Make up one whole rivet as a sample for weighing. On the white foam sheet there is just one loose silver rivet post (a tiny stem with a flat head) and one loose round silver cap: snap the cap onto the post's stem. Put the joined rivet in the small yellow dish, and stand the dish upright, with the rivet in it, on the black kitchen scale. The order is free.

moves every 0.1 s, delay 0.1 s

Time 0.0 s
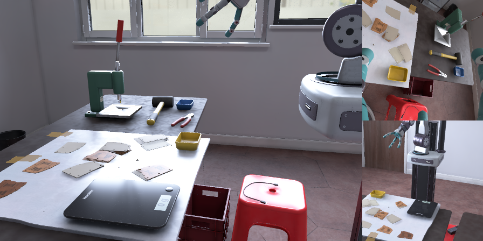C517 R519496464435562543544484588119t500431623i559534623m441534623e597429413

R500500501
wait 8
R498502501t500501500i499500500m501500500
R491510500498499499500t500512500i490494500m510494500
R482519499496498498500
R472530497494497498500t500510499i491495499m509495499
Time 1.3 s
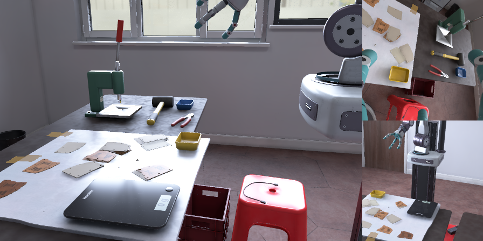C517 R517498464435564541543486589109t500439624i553531624m447531624e594429415

R464539495493496497500t500506499i491495499m509495499
R461543494493496496500t500506500i490494500m510494500
R460544494492497496500t500505500i489494499m511494499
R460544493492498496500t500506500i489494495m511494495
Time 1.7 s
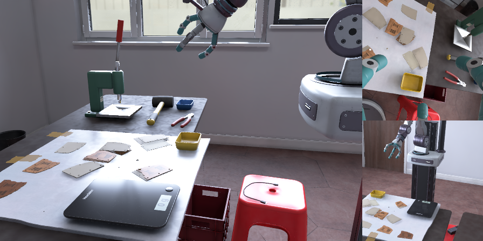C517 R502515462437571532538492592085t500448623i542524623m458524623e575430425

R461544492493498496500t500507500i489494491m511494491
R461543492493499496500t500508499i489494490m511494490
R461543493493499495500t500509496i490494493m510494493
R461543493494499495500t500509493i491495496m509495496
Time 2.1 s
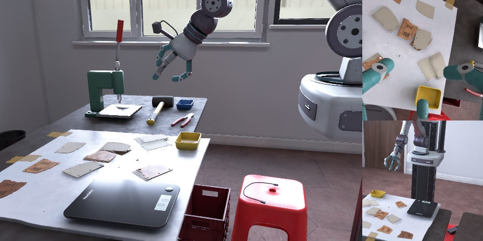C517 R486534458442578523536500593057t500457622i527516614m473516614e552441433

R462541493494500496500t500510491i492495498m508495498
R469534494495501497500t500511492i490494499m510494499
R478524495497500497500t500509495i495497500m505497500
R489512497t500507498i496498500m504498500
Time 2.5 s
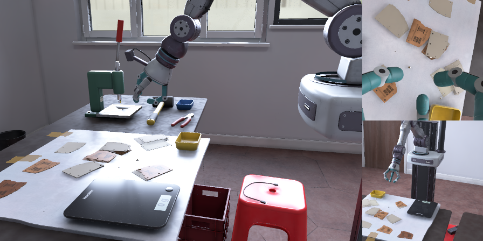C517 R471550456448583517537504593032t500471612i517510611m483510611e536455435

R497503498499500500500t500506499i497498500m503498500
Rt500505500
Rt500507500
R501500501
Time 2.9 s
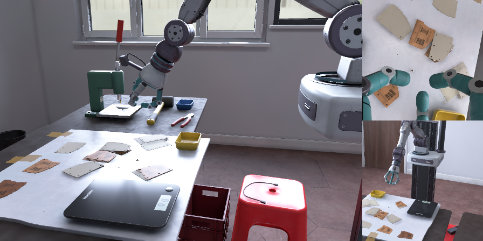C517 R469552455448584516536505593022t500478611i513508611m487508611e533459435

Rt500505500
R501501501t500501499i497499499m503499499
R501506501t500504497i493496495m507496495e500507500
R501513501t500501500i501500500m499500500e501514500
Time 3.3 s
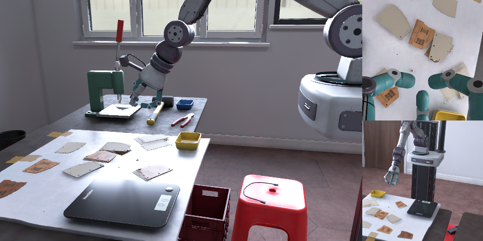C517 R469553455448584516537505593016t500483611i512507611m488507611e533459435

R502520501t500501501e500520500
R501525500e498524501
R501525500e498524501
R501521501e500522500
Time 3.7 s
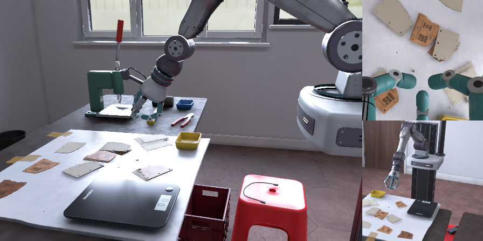C517 R469563455448584516537505593016t500485611i513507611m487507611e532467436

R501520501e500521500
R501520501e500521500
R501521500e500521500
R501520501e500521500
